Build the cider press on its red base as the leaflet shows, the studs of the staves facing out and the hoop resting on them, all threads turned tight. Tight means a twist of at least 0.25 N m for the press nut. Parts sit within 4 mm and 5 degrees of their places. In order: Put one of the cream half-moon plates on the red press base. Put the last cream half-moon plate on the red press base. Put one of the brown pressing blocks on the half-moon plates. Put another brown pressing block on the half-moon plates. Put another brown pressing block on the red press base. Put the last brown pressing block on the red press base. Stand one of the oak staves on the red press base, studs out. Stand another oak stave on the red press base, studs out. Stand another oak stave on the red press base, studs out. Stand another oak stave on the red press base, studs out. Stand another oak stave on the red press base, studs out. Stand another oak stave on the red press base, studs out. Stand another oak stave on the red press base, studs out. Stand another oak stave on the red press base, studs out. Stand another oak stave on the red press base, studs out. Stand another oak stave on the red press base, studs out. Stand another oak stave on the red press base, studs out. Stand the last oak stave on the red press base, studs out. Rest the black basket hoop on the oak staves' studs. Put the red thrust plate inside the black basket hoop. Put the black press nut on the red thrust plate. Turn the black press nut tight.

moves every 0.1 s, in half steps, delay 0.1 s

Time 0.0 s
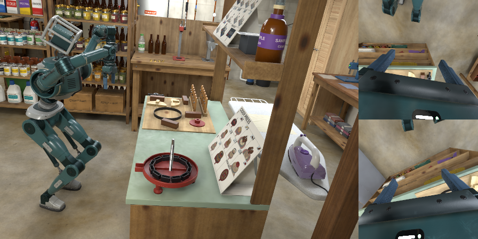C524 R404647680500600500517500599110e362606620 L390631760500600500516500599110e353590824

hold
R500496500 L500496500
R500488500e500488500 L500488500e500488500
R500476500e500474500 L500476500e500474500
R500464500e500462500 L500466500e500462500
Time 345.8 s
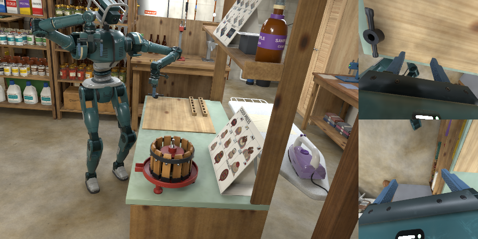C524 R378602677500600500594500535110e307570680 L470683756500600500504500400064e504615823

B492505500
B493504500
B493504500
B493505500
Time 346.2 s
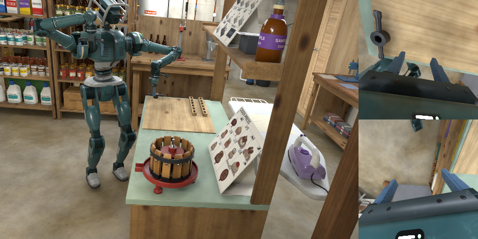C524 R378602682500600500594500535110e307570684 L469683760500600500504500400064e503615827

B493505500
B493504500
B494503500
B495503500
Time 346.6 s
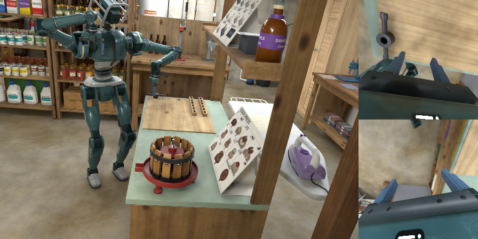C524 R378602685500600500594500535110e307570687 L469683764500600500504500400064e503615831

B495503500
B495503500
B496503500
B497502500
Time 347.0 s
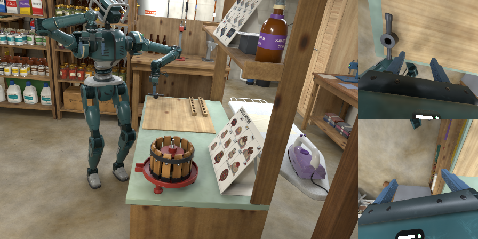C524 R378602688500600500594500535110e307570690 L469683766500600500504500400064e503615833

B497502500
B497502500
hold
B499501500
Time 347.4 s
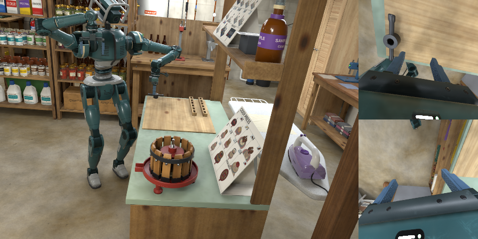C524 R378602689500600500594500535110e307570691 L469683768500600500504500400064e503615835

hold
B498501500
B490506501
B477514501
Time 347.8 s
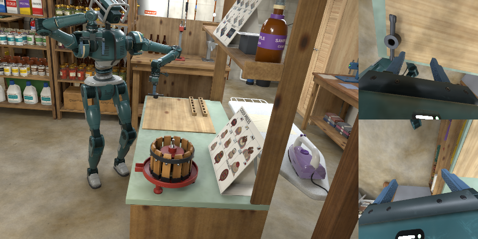C524 R378602690500600500594500535110e307570692 L469683768500600500504500400064e503615835

B466521500
B461524500
B465522500
B476515500
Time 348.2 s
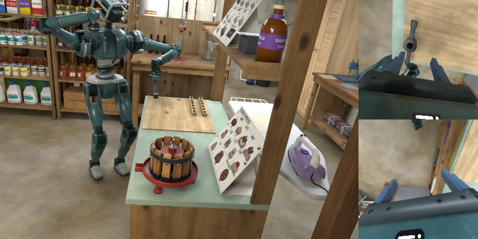C524 R377601705500600500594500535110e306570706 L468683783500600500504500400064e502615850

hold
hold
hold
hold
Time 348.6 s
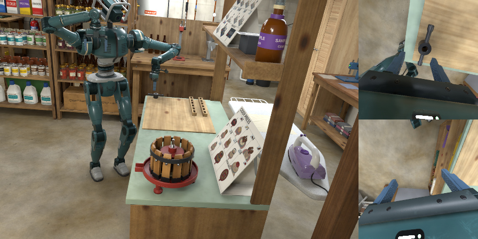C524 R376602712500600500594500535110e306570714 L468683791500600500504500400064e502615858

hold
hold
hold
L513508490
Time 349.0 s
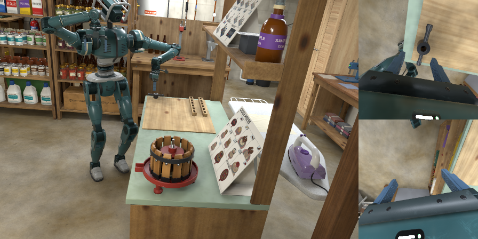C524 R376602711500600500594500535110e306570713 L468683790500600500504500400064e502615857

L524520481
L519536484
L508550493
L501552498
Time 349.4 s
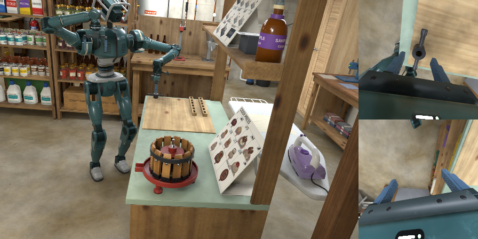C524 R376602711500600500594500535110e306570713 L471687787499600500504500400064e502617856

L500546500498500499460
L502528501500500500460
L502510501500500500460
hold
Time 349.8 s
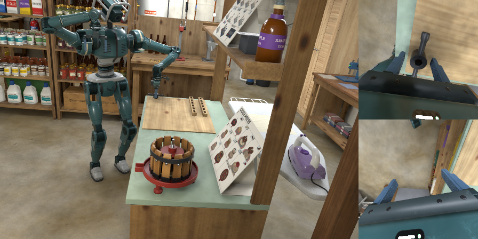C524 R376602711500600500594500535110e306570714 L471696787500600500504500400064e501621854

hold
hold
L500500500500500500460
L500500500500500500460
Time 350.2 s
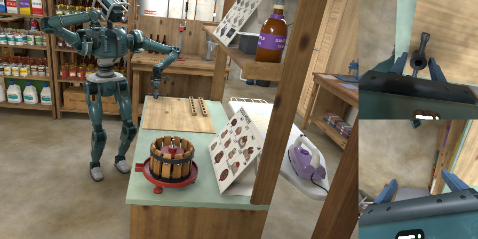C524 R376602711500600500594500535110e306570714 L471696787500600500504500400049e501621854

L500500500500500500460
hold
L500494500
L498472499
L500442497
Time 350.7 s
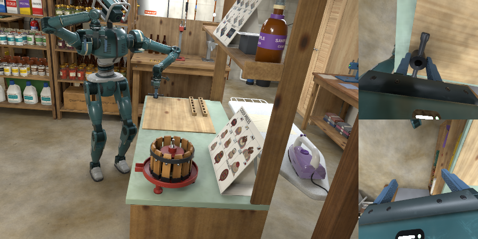C524 R376602711500600500594500535110e306570714 L471696788500600500504500400038e501621854

L501408496
L503382492
L503374482e507454488
L508376469
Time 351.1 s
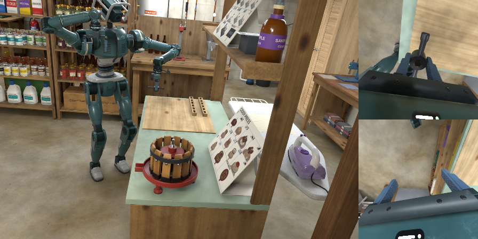C524 R376602711500600500594500535110e306570714 L472679787500600500504500400038e502615856

L514384448
L519396429
L523416410500502500500
L527432395
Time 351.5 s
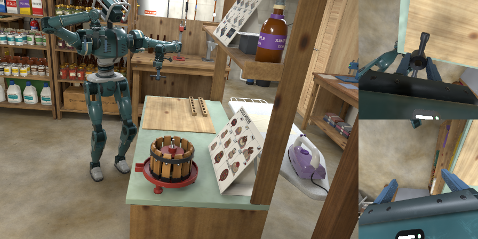C524 R376602711500600500594500535110e306570714 L474654777500600500504500400038e503607846

L531454386
L533470380
L534486378e470480397
L532494384
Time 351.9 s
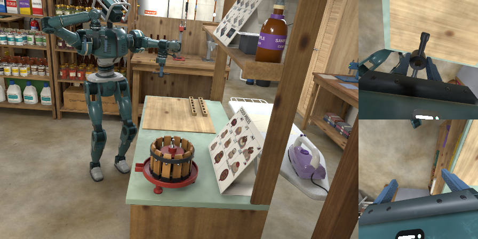C524 R376602711500600500594501535110e306570714 L481643753499600501503501400038e501603825

L524498408
L517500438
L511500468
hold
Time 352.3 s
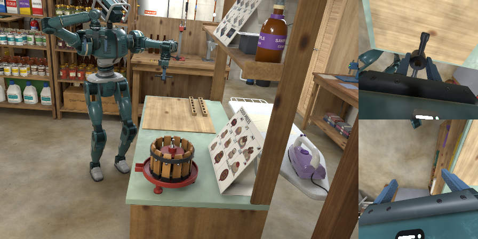C524 R376602711500600500594500535110e306571714 L486643734499600501503501400038e494601808

L501500498
hold
hold
hold
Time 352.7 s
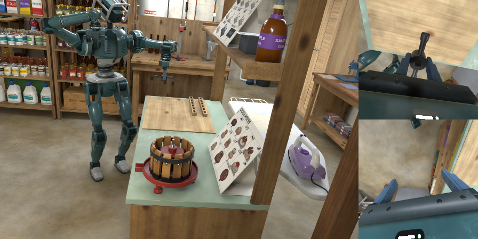C524 R376602711500600500594500535110e306571714 L486643732500600500503500400038e494601807

L500498500
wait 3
B502499500
B504498500
L500498497
hold
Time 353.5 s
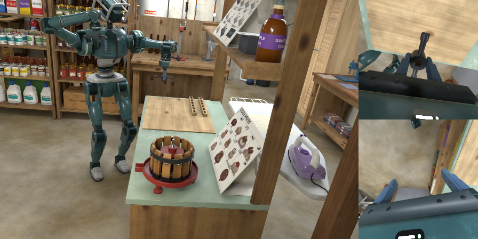C524 R377602711500600500594500535110e306571713 L486643731500600500503500400038e494601806

B500499500
hold
B501499500
hold
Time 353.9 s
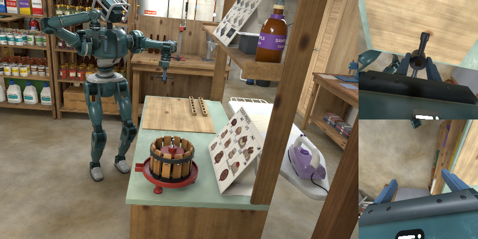C524 R376602710500600500594500535110e306571712 L486643731500600500503500400038e494601805

B502499500
B502499500
B502499500
B503499500
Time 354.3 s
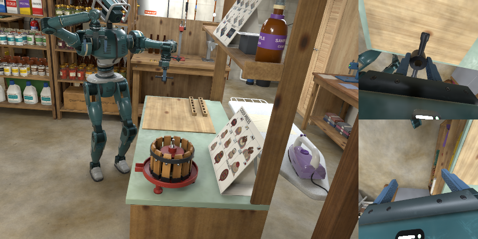C524 R377602709500600500594500535110e306571712 L486643730500600500503500400038e494601804

B503498500
B503498500
B503498500
B503498500
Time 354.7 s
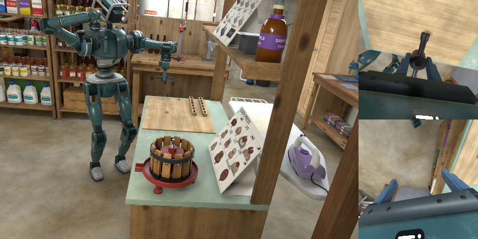C524 R377602708500600500594500535110e306571710 L487643728500600500503500400038e494601803

B504497500
B504497500
B504498500
B504498500
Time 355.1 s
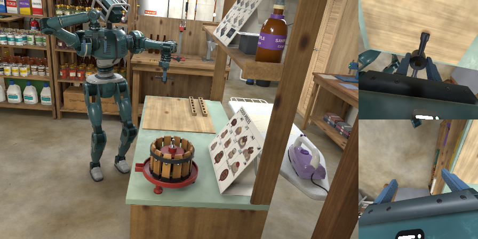C524 R377602706500600500594500535110e306571708 L487643727500600500503500400038e494601801

B504497500
B505497500
B505497500
B505497500
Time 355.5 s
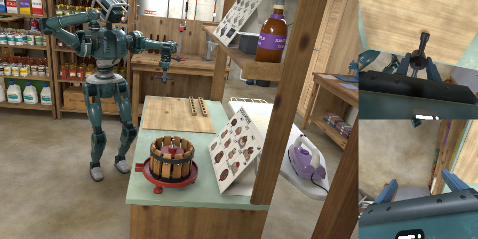C524 R377602704500600500594500535110e306571706 L487643724500600500503500400038e494601799

B504497500
B504497500
B505497500
B505497500
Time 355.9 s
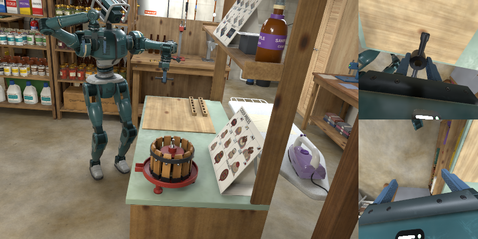C524 R377602702500600500594500535110e306571704 L487643722500600500503500400038e494601797

B505497500
B504497500
B504497500
B504497500
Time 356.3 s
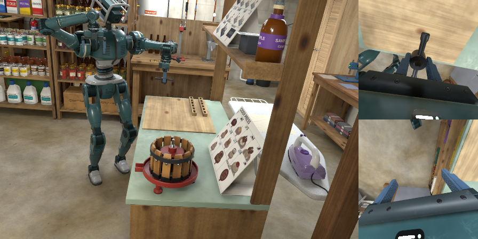C524 R377602699500600500594500535110e306571701 L487643720500600500503500400038e494601794

B505498500
B505498500
B504498500
B504497500
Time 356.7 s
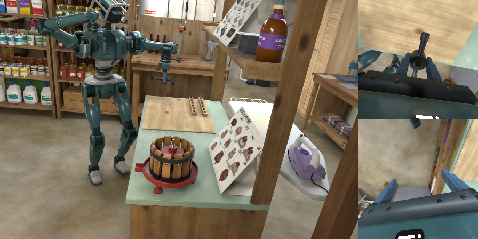C524 R377602697500600500594500535110e307571699 L487643718500600500503500400038e494601792

B504497500
B503498500
B503498500
B503498500
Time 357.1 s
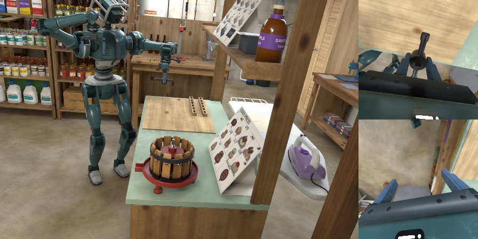C524 R377602695500600500594500535110e307571697 L487643715500600500503500400038e494601790

B503498500
B502499500
B502499500
B502499500
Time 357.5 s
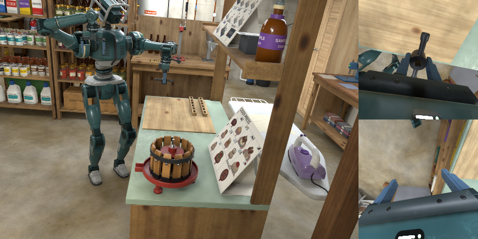C524 R377602694500600500594500535110e307571696 L487643714500600500503500400038e494601789

hold
B501499500
hold
B501499500
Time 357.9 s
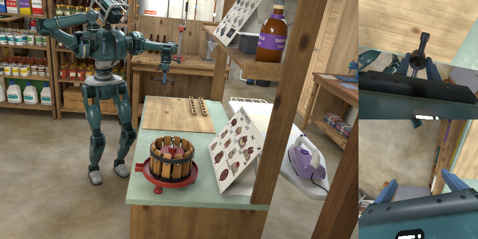C524 R377602693500600500594500535110e307571695 L487643714500600500503500400038e495601788

hold
B502499500
B505497500
B511494500
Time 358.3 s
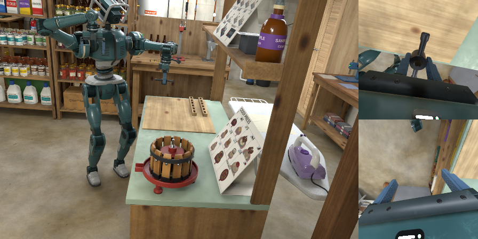C524 R377602692500600500594500535110e307571695 L487643713500600500503500400038e495601787

B516490500
B522486500
B527483500
B532480500
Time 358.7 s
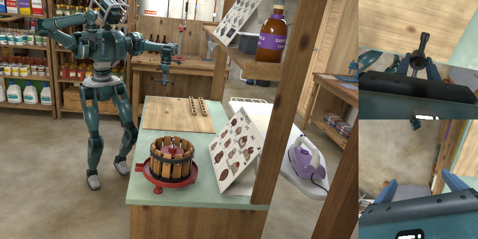C524 R378602685500600500594501535110e307571687 L488643706500600500503500400038e495601780

B536477500
B541474500
B545472500
B548470500
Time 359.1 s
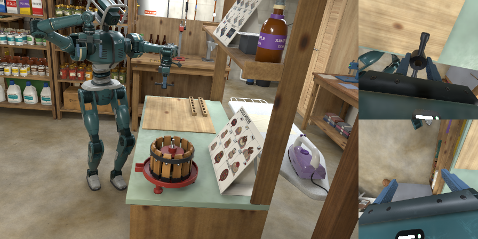C524 R379602667500600500594500535110e308571669 L489643688500600500503500400038e496601762

B552468500
B555465500
B558463500
B559462500
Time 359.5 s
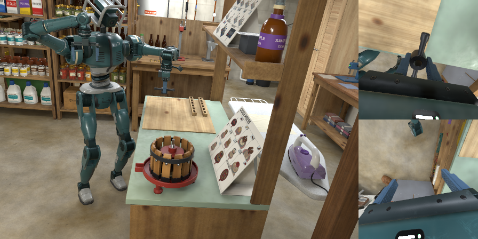C524 R380601642500600500594500535110e310571644 L490643662500600500503500400038e497601736

B561462500
B562461500
B563461500
B563461500
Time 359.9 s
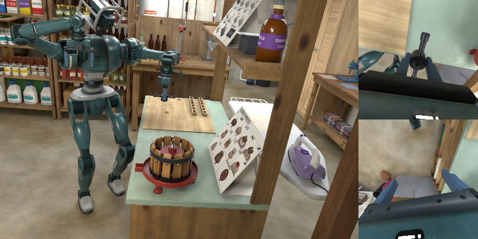C524 R382602611500600500594500535110e311571613 L492643631500600500503500400038e499601705

B563461500
B562461500
B561461500
B559462500
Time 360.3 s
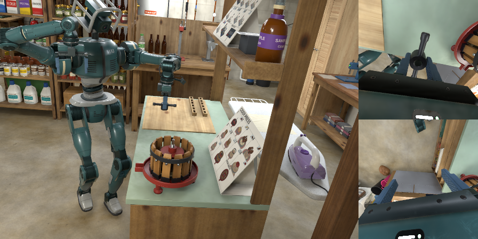C524 R384602579500600500594500535110e313571581 L494643599500600500503500400038e501601674

B557464500
B555466500
B552468500
B548470500
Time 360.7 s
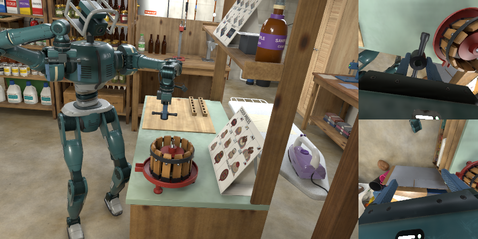C524 R385602550500600500594500535110e315571552 L495643570500600500503500400038e502601645

B544472500
B540475500
B536478500
B531480500
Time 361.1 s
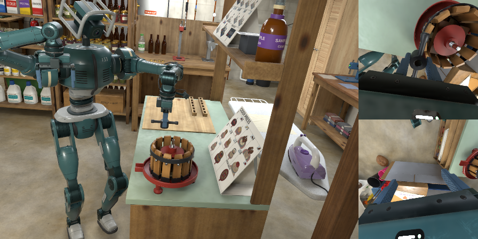C524 R386602527500600500594500535110e316571529 L496643547500600500503501400038e504601622

B526483500
B521487500
B516490500
B511493500
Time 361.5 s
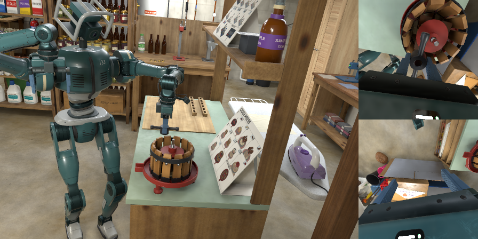C524 R387602513500600500594500535110e317571515 L497643533500600501503501400038e504601608

B505497500
hold
hold
hold
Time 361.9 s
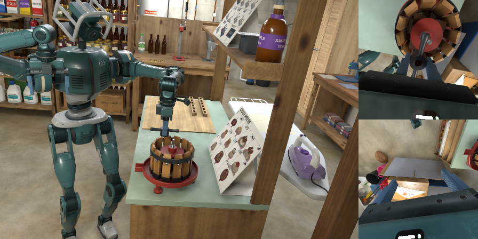C524 R387602510500600500594500535110e317571512 L497643530500600500503501400038e505601605

hold
hold
hold
L522498491
